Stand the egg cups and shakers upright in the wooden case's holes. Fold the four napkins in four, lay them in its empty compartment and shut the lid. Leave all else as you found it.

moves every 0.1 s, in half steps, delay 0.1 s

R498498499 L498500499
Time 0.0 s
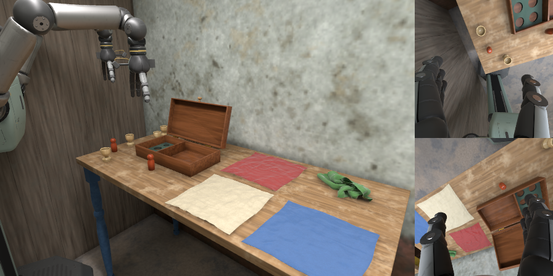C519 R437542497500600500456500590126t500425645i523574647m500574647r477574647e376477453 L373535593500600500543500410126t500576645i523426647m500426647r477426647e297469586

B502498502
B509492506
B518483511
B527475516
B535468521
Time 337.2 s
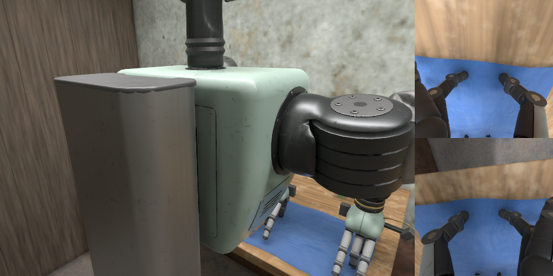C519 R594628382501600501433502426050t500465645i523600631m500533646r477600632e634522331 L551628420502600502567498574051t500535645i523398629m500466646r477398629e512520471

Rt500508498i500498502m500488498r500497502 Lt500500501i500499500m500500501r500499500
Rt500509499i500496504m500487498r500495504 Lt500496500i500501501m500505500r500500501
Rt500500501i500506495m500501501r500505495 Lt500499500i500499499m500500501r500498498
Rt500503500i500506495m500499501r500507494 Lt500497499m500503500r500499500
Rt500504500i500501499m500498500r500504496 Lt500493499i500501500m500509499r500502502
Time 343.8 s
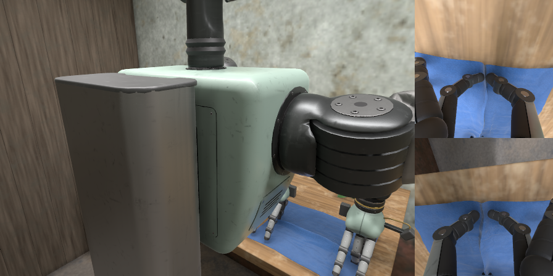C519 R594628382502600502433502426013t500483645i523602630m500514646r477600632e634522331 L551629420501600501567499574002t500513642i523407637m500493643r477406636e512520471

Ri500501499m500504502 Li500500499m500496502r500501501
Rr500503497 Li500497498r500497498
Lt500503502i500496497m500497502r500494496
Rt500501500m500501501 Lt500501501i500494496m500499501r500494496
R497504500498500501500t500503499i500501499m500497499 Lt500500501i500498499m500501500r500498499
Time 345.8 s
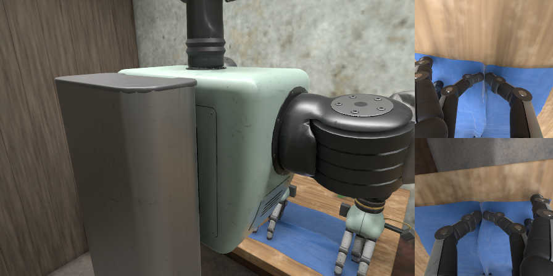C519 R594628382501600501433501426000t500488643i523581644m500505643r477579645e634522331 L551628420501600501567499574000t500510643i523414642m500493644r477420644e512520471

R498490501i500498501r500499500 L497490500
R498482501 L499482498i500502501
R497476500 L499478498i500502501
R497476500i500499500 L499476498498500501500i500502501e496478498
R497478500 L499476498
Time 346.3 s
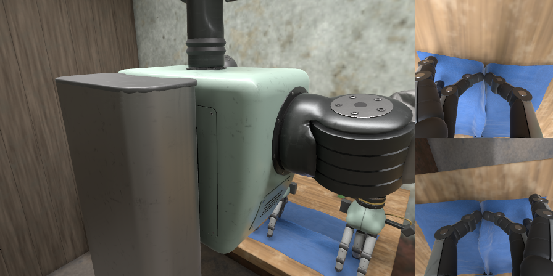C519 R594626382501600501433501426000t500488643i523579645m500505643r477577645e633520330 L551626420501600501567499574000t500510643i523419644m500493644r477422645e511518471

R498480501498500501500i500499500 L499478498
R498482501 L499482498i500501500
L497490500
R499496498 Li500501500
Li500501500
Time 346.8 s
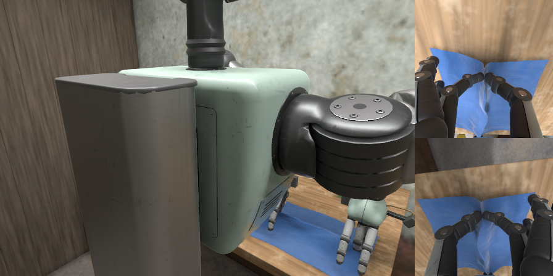C519 R594621382500600500433500426000t500488643i523578645m500505643r477577645e633518330 L551621420500600500567500574000t500510643i523421645m500493644r477422645e510514471

hold
R497498500
hold
hold
R496500501
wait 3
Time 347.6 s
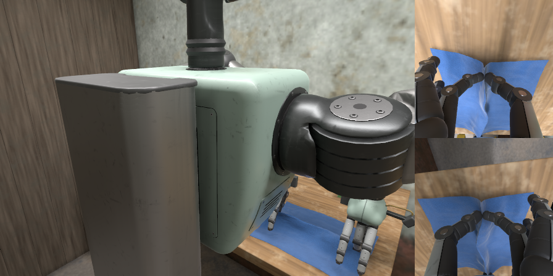C519 R593620382500600500433500426000t500488643i523578645m500505643r477577645e633518330 L551621420500600500567500574000t500510643i523422645m500493644r477422645e510514471

R500490500 L500490500
R501480502 L501480502
R501466504500498500500 L500468503500498500500
R502456506 L500458503
R505452506e492470494 L502450506500498500500
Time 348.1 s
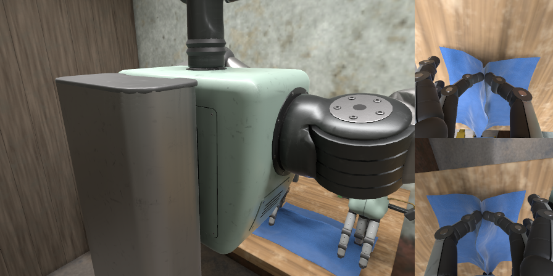C519 R594615383500600500434500425000t500488643i523578645m500505643r477577645e633516329 L552616421500600500567500575000t500510643i523422645m500493644r477422645e509512471

R505452506500498500500e492468491 L502450506
R505452506 L502452506
R505454506 L504454507
R505456509498500501500e489466499 L505456509498498501500
R505460509e486456502 L507460508
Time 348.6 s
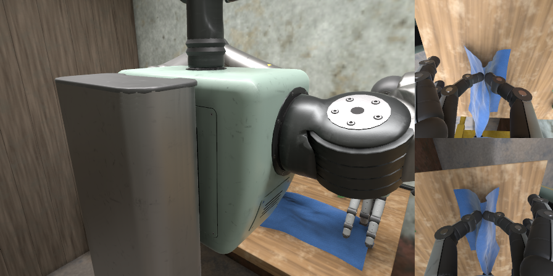C519 R596603385500600500434500425000t500488643i523578645m500505643r477577645e631509325 L553603423500600500566500575000t500510643i523422645m500493644r477422645e505504471

R505460509497500500500e489462499 L507460508498500501500
R507460508498500501500 L505462509498500501500e487462490
R507460508498500501500 L505460509498500501500e484452485
R507462508498500501500e489472502 L507462508498500501500e487462488
R504470507498500501500e487470503 L505470506498500501500e489478494
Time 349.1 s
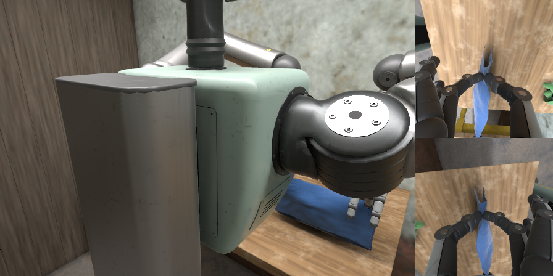C519 R598592387498600498434498425000t500488643i523578645m500505643r477577645e628500325 L555592425498600498566502575000t500510643i523422645m500493644r477422645e502495469

R502478506498500501500e489474502 L502478506
R500488503 L500488503
hold
hold
hold
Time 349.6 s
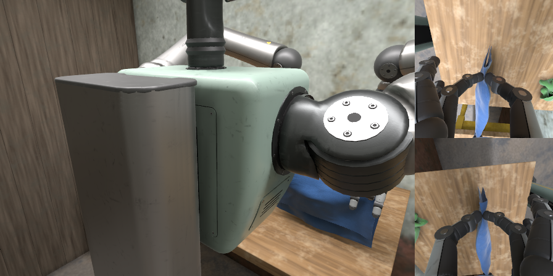C519 R599588388497600497434496425000t500488643i523578645m500505643r477577645e626495325 L556588426498600498566503575000t500510643i523422645m500493644r477422645e500491468

hold
hold
R499500498 L497500500
hold
L497500500
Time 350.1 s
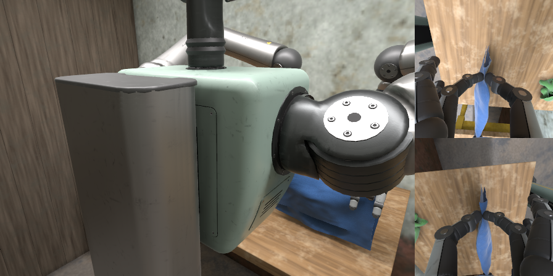C519 R599588388497600497434496425000t500488643i523578645m500505643r477577645e626495325 L556588426498600498566503575000t500510643i523422645m500493644r477422645e500491468

hold
hold
hold
hold
hold
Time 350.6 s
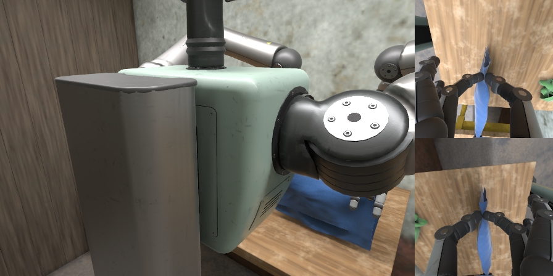C519 R599588388497600497434496425000t500488643i523578645m500505643r477577645e626495325 L556588426498600498566503575000t500510643i523422645m500493644r477422645e500491468

R496506498498500501500 L496506498498500501500
R496514498 L496514498497500503500
R500518500497500503500 L500520500495500504500
R504520505497500503500 L504520505
R508516509 L506516510498500501500
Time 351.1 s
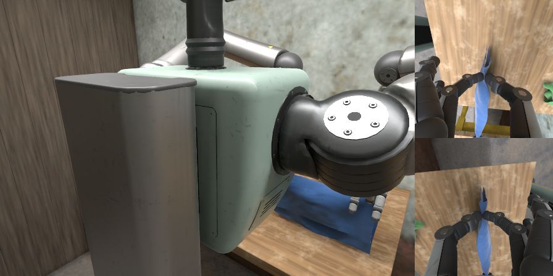C519 R599591388496600496434494425000t500488643i523578645m500505643r477577645e627496326 L556592426496600495566506575000t500510643i523422645m500493644r477422645e501493469

R509512513 L510512515
R512510516 L512510516
R512510516 L512508516
R512508516 L512508516
R513508515 L513510515
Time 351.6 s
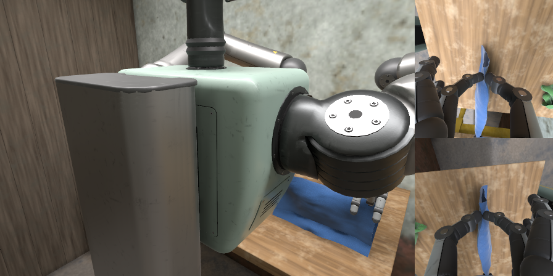C519 R603595392495600495434493425000t500488643i523578645m500505643r477577645e627498330 L559595430495600495565507575000t500510643i523422645m500493644r477422645e503496470

R512510514 L510512512
R505514509 L505512509
R497512500 L497512500
R489510491 L489512491
R484506485 L484508485
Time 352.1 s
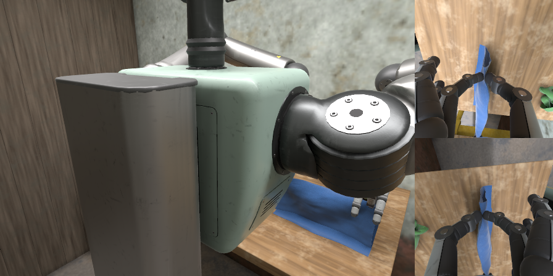C519 R605598395496600495434494425000t500488643i523578645m500505643r477577645e628500333 L561598432495600495565507575000t500510643i523422645m500493644r477422645e504498470

R483504480 L482504482
R486502483e498496494 L484500485
R487500488 L488500486
R491498492 L493500492
R495500497498500501500
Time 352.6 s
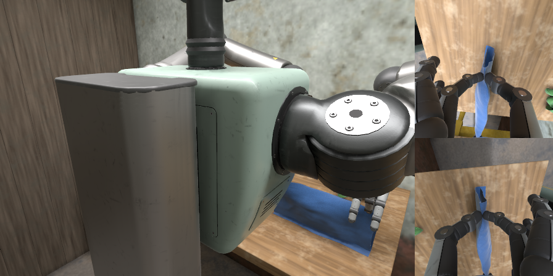C519 R601599391496600495435494425000t500488643i523578645m500505643r477577645e628500330 L558599428496600495565507575000t500510643i523422645m500493644r477422645e504499470

hold
L497500500
hold
hold
hold
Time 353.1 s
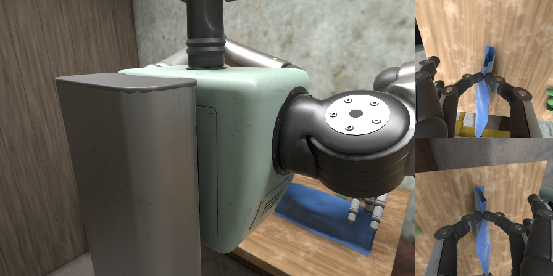C519 R601599391495600495435493425000t500488643i523578645m500505643r477577645e628500331 L558600428495600495565507575000t500510643i523422645m500493644r477422645e504499470

hold
hold
hold
hold
hold
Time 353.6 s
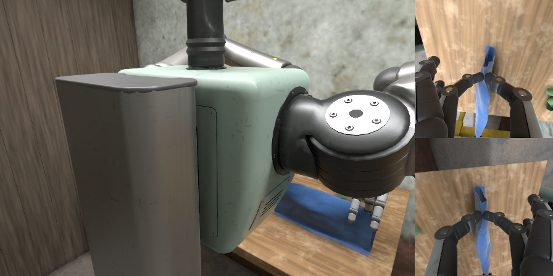C519 R601599391495600495435493425000t500488643i523578645m500505643r477577645e628500331 L558600428495600495565507575000t500510643i523422645m500493644r477422645e504499470

hold
R495498494 L493500495
R491498489 L491502492
R489504491 L495508494
R492510494 L501512502
R500512500 L506512510
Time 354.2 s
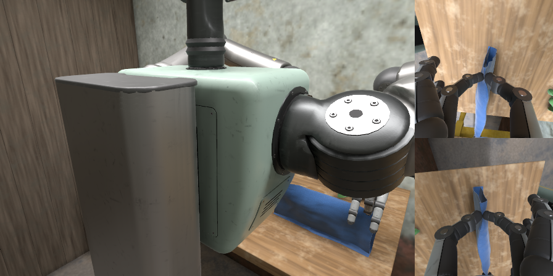C519 R600599389495600495434493425000t500488643i523578645m500505643r477577645e628500330 L557600428495600495566507575000t500510643i523422645m500493644r477422645e504500470

R508510509 L512508516
R512508516 L513506518
R513508518 L513508518
R514508519 L516510518
R517508520 L516510518
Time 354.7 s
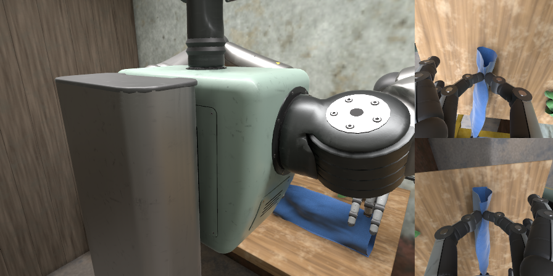C519 R602603392495600495435493425000t500488643i523578645m500505643r477577645e629502332 L560603432495600495565507575000t500510643i523422645m500493644r477422645e505502471

R517510520 L514512519e507504496
R514514519 L514514519498500501500e507504496
R515516521498500501500 L516516518497500503500
R517518523497500503500 L515520521495500504500
R515520521495500504500 L515520521494500502500
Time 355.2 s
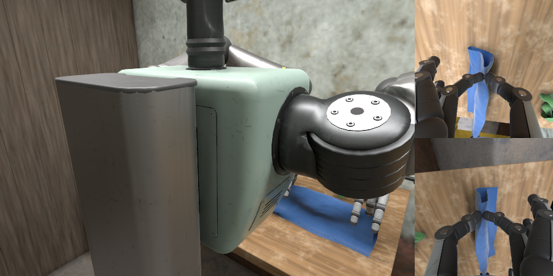C519 R607606398494600494435492425000t500488643i523578645m500505643r477577645e629504338 L565607437494600494565509575000t500510643i523422645m500493644r477422645e508504470

R515522521495500504500 L514520519494500502500
R516522518495500504500 L513522518497500503500
R513522515 L513522515
R512522514e495506525 L512522514500500500500
R509522513e495506525 L509522513
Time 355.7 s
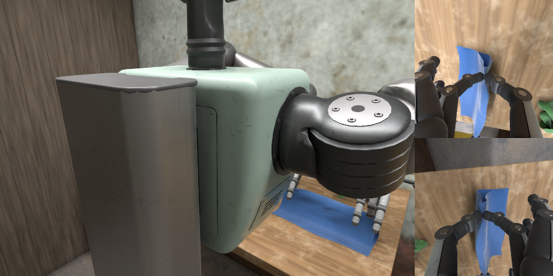C519 R612612403491599490435486425000t500488643i523578645m500505643r477577645e629507345 L570613442491599490565514575000t500510643i523422645m500493644r477422645e511509469

R510522515e498516523 L509520513
R509522513e503526516 L509520513
R509522511e503530513 L508524512
R508522509e502528514 L508522509
R506522510e500522516 L507520508
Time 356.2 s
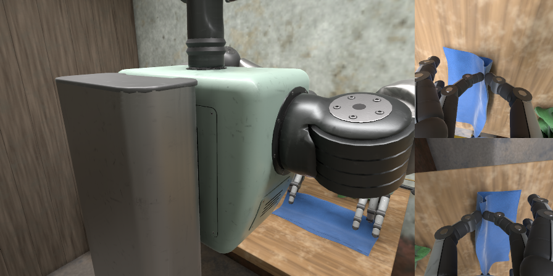C519 R615619407491599490435486425000t500488643i523578645m500505643r477577645e629512350 L573619446491599489565514575000t500510643i523422645m500493644r477422645e514513468

R505522509e499518517 L504520507
R504518505 L502518506
R503514503 L502514506
L500508503
R497502500
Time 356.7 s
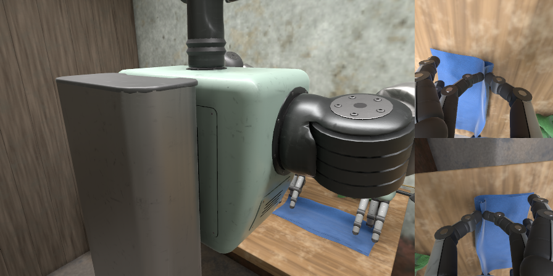C519 R617624409491599490435487425000t500488643i523578645m500505643r477577645e629516352 L575625448491599490565514575000t500510643i523422645m500493644r477422645e516516467

hold
L499498498
hold
Rt500510495i500506497m500486493r500507497 Lt500490496i500494497m500516492r500494497
Rt500499500i500516491m500502500r500517491 Lt500502500i500483491m500500499r500486492
Rt500491502i500518489m500514503r500522486 Lt500511502i500480488m500488502r500483490
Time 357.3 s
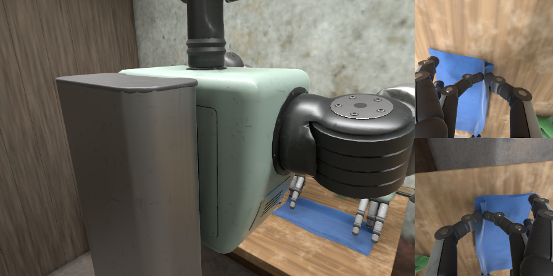C519 R617625409491599490435487425000t500488643i523581644m500505643r477581644e629516352 L575625448491599490565514575000t500510643i523419643m500493644r477419644e516517467

Rt500490502i500517489m500516504r500518487 Lt500512502i500485490m500486503r500481487
Ri500512491 Lt500511502i500490492m500487503
Rm500506501 Lt500505501m500494501
hold
R500498500t500499500i500502498 Li500498498
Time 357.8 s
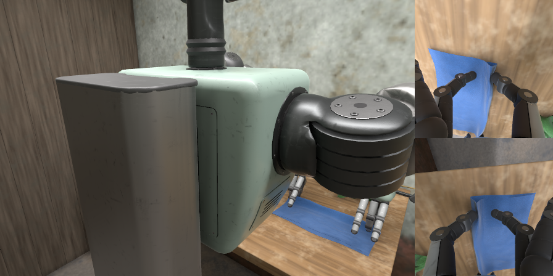C519 R617625409491599490435487425024t500479645i523601631m500520647r477602630e629516352 L575625448491599490565514575024t500521645i523399630m500480647r477398630e516517467

R504496505 L501498504i500499499
R506496510 L506496510
R510494515 L510494515
R512494516 L513494518
R513494518 L514492517
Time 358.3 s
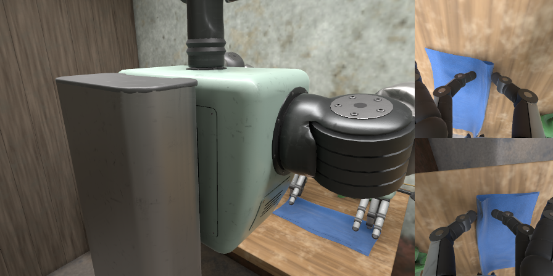C519 R619624412491599490435487425024t500478645i523601631m500520646r477602629e628516354 L577624450491599490565514575024t500522645i523398629m500480647r477398630e517517466

R514492517 L514492517
R513486515 L512486516
R510480512 L509482513
R506474510 L508474509
R502470506 L504470505502500499500
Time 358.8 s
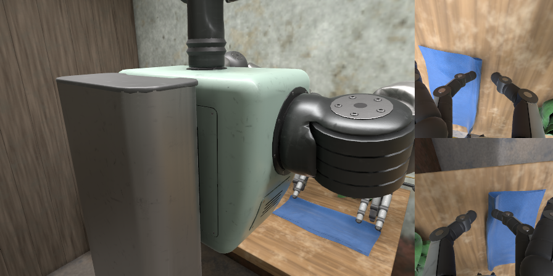C519 R623621416491599490435487425024t500478645i523601631m500520646r477602629e627515357 L580621454491599489565514575024t500522645i523398629m500480647r477398630e519516464

R498462501505500496500 L497460500505500496500
R493456495508500493500 L492456494508500493500
R491464492506500492500 L492464494508500493500
R493476492 L493476495505500496500
R497488497502500499500 L496488498
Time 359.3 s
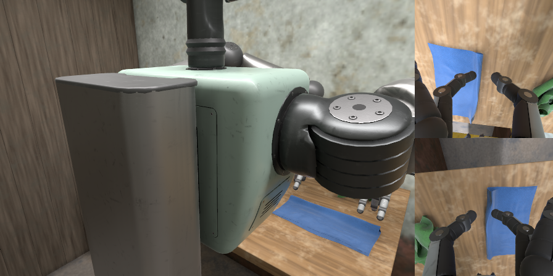C519 R623611415495600494435493425024t500478645i523601631m500520646r477602629e627510353 L580611454495600494566507575024t500522645i523398629m500480647r477398630e515509465

hold
L499500498
hold
hold
hold
R494500500500504500500t500496500m500504500 L499500498500502500500t500504500m500497500
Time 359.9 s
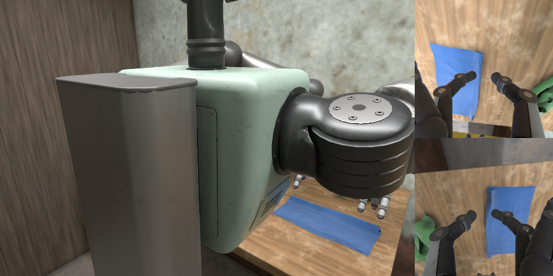C519 R623611415495600495435493425024t500478645i523601631m500520646r477602629e627509351 L580611454495600495566507575024t500522645i523398629m500480647r477398630e515508466

R490500498502508499500t500492500m500507500 L500500497499506498500t500507500m500493500
R483498493503512500500t500489500m500510500 L503500495497512497500t500510500m500490500
R478498490504518499500t500488500m500511500 L505500490499518496500t500512500m500489500
R474500488504524499500t500488500m500512500 L506500489499524496500t500512500m500489500
R467500486504528499500 L510500487497528497500t500509500m500492500
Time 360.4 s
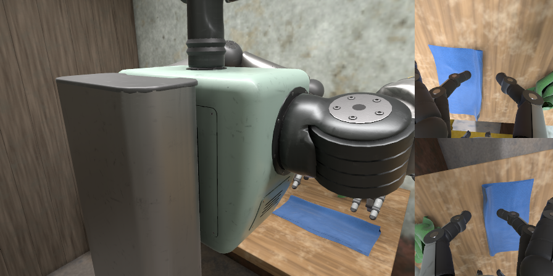C519 R619611414496600498426495433046t500467645i523601631m500531646r477602629e628510349 L581611453497600494573506568045t500532645i523398629m500469647r477398630e515508465

R465500488506530500500m500505500e506502479 L511500488496530495500t500506500e508492488
R464500486507532499500 L511500488498532494500m500497500
R463500484507532499500 L510498487498532494500
R463500484504530499500 L510500484496530495500
R464500486504530499500 L511502485495530494500
